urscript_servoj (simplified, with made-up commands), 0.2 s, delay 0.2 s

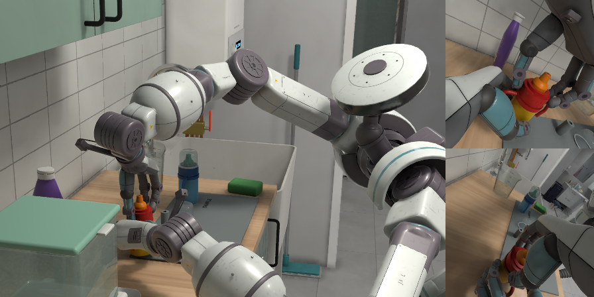R joints 157 -11 -125 57 -49 115 -13, 762 131 117, 0 0 -100, -43 -90 0, 58, tips 22 18 153, 34 97 155, 9 97 154. L joints 83 55 -37 110 90 -48 52, 762 138 48, -10 -85 -53, -99 11 1, 50, tips 22 -22 153, 30 -91 155, 6 -93 154. Torso joints 274. Base. Camera 658 1563 712, -6 -95 -29, -100 6 2
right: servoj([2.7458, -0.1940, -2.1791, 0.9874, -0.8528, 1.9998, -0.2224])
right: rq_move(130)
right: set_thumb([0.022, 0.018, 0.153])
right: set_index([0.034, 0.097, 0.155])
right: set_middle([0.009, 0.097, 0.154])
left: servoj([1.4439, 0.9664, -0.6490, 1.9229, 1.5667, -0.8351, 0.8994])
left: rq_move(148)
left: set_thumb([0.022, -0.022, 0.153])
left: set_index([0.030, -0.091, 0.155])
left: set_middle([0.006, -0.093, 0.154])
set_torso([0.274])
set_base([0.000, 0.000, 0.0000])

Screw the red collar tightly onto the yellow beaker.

right: servoj([2.6548, -0.0411, -1.8541, 1.2656, -1.4026, 1.9914, -0.6033])
right: rq_move(131)
right: set_thumb([0.020, 0.019, 0.153])
right: set_index([0.034, 0.098, 0.155])
right: set_middle([0.009, 0.098, 0.154])
left: servoj([1.4447, 0.9661, -0.6485, 1.9201, 1.5710, -0.8375, 0.8975])
left: rq_move(179)
left: set_thumb([0.026, -0.056, 0.145])
left: set_index([0.029, -0.071, 0.150])
left: set_middle([0.006, -0.080, 0.152])
